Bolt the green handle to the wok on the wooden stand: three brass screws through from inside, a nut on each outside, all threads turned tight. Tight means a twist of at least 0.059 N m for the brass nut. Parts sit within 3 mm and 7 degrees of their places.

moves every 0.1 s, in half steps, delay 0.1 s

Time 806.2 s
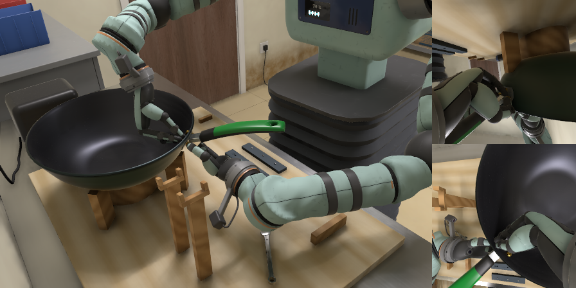C534 R476595400583546468449586492000t511536604i518540605m503539605e459559491 L480598400427445541508434425000t515472590i516455591m505464562e588600380

L503498500428472535500t501493498i501504498m500500497
Ri499497499 L501498498426472534500t501493497i501505497m500500497
L501498498431476531500t501492497i501506497m500500497
L503496500458486518500t501492496i501507496m500500497
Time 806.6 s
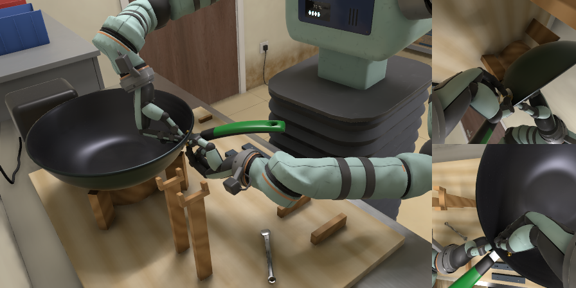C534 R476595400583546468449586492000t511536604i518539604m503539605e459559491 L480598400431452553536413468000t514471591i516455591m505464559e593602381

L502496501487496507500t501491496
Lt501491496i501507496m500500497
L502496501500500500500
Lt500497499i501505498m500500498
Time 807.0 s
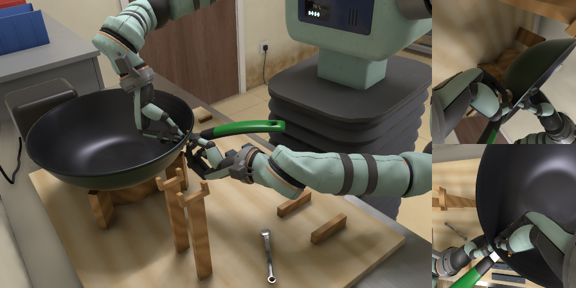C534 R476595400583546468449586492000t511536604i518539605m503539605e459559491 L480598400431454556542412480000t515466589i516457591m505464555e594603381

Lt500499500i500503499m500499498
hold
L503494500t500501500i500500499m500500501
Lt500505501i499495500m500500504
Lt500507501i499491500m500500507
